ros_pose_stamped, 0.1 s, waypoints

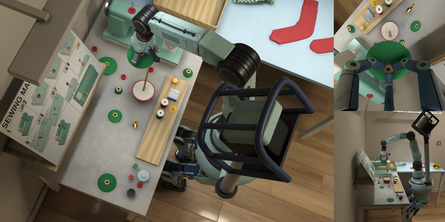R 397 -114 288, 1 0 -100, 92 40 0, 16, tips 0 -18 132, 13 7 131, -13 7 132. Base. Camera 233 579 1637, -1 -36 -93, -93 -35 14
pose: {position: {x: 0.3971, y: -0.1137, z: 0.2880}, orientation: {x: 0.548, y: 0.837, z: 0.000, w: 0.004}}
gripper: {position: 0.0161}
thumb: {thumb_x: 0.0000, thumb_y: -0.0183, thumb_z: 0.1318}
index: {index_x: 0.0129, index_y: 0.0074, index_z: 0.1315}
middle: {middle_x: -0.0135, middle_y: 0.0066, middle_z: 0.1316}
base: {forward: 0.0000, left: 0.0000, turn_left: 0.000}

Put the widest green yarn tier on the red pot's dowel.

pose: {position: {x: 0.3878, y: -0.1059, z: 0.2879}, orientation: {x: 0.548, y: 0.836, z: 0.001, w: 0.005}}
gripper: {position: 0.0015}
thumb: {thumb_x: 0.0000, thumb_y: -0.0117, thumb_z: 0.1281}
index: {index_x: 0.0049, index_y: 0.0015, index_z: 0.1255}
middle: {middle_x: -0.0046, middle_y: 0.0009, middle_z: 0.1257}
base: {forward: -0.0003, left: 0.0001, turn_left: 0.000}
